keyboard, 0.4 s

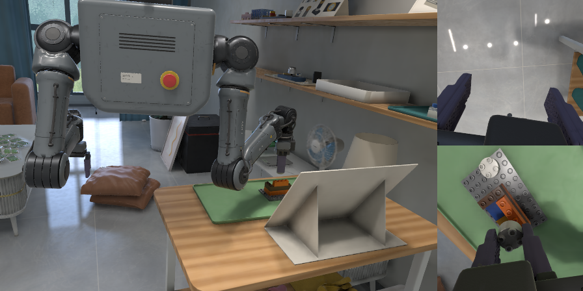R 278 465 1204, 7 100 6, -10 7 -99, 31. L -506 525 1146, 0 100 0, 99 0 10, 94. Base. Camera 591, 2 31 95, 100 -8 0

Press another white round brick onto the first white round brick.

R> d71 f32 w15 k3 q1 j3 x30
